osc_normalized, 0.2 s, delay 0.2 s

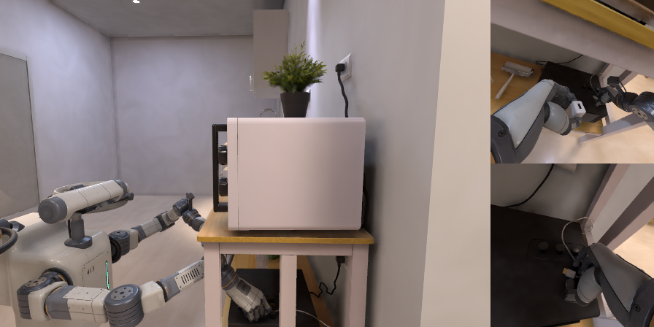R 617 22 486, 8 28 -96, 96 -29 -1, 17, tips 17 25 106, 17 69 108, 6 44 75, -10 40 67, -22 39 60. L 443 169 631, 28 -75 -60, -90 -42 12, 24, tips 15 -26 124, 23 -65 125, 6 -65 125, -10 -43 56, -22 -42 51. Camera 720 -820 1067, -15 98 -12, 99 15 0

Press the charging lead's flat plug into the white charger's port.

[0.000, 0.000, 0.000, 0.000, 0.000, 0.000, 0.82, 0.000, 0.000, 0.000, -0.004, -0.012, 0.001, 0.000, 0.000, 0.000, 0.000, 0.000, 0.000, 0.000, 0.000, 0.000, 0.000, 0.000, 0.000, 0.000, 0.000, 0.000, 0.80, 0.000, 0.000, 0.000, 0.000, 0.000, 0.000, 0.000, 0.000, 0.000, 0.000, 0.000, 0.000, 0.000, 0.000, 0.000]
